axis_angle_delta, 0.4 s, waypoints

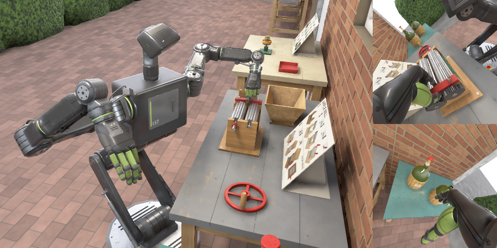R 401 -400 368, 0 0 -100, 100 0 0, 96, tips 15 -12 123, 21 106 124, 4 106 125, -13 107 122, -28 104 102. L 134 549 182, 2 0 -100, -48 88 -1, 5, tips 15 -33 124, 15 -61 125, 7 -45 63, -10 -43 57, -22 -41 51. Base. Camera 1046 -801 925, -62 61 -49, 69 72 2

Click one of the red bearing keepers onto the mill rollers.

right position: 0.0 0.0 0.0; rotation: 0.83 0.56 -0.04 0.1; thumb: 0.0 0.0 0.0
left position: 0.0 -0.1 -0.3; rotation: -0.47 0.83 0.31 0.8; gripper: 0.0; thumb: 0.5 -3.6 -1.8; index: 0.7 3.5 -1.8; middle: 0.0 0.0 0.0; ring: 0.0 0.0 -0.1; little: 0.1 0.1 0.0
base: 0.0 0.0 0.0
